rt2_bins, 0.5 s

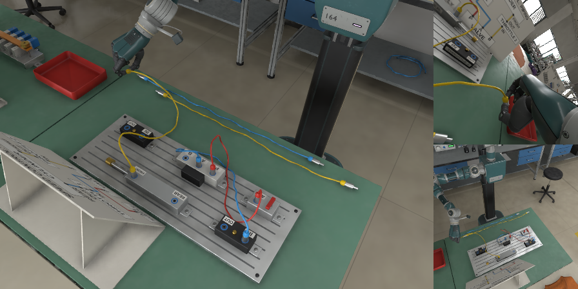R 497 -484 104, 12 -27 -96, 98 -14 16, 3, tips 17 34 106, 18 58 108, 6 46 62, -10 44 56, -23 42 51. Base. Camera 1082 217 782, -56 -35 -75, -56 83 3

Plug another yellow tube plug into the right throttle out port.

0 168 159 142 218 116 90 255 128 128 128 128 128 128 128 128 128 128 128 128 128 128 128 128 128 128
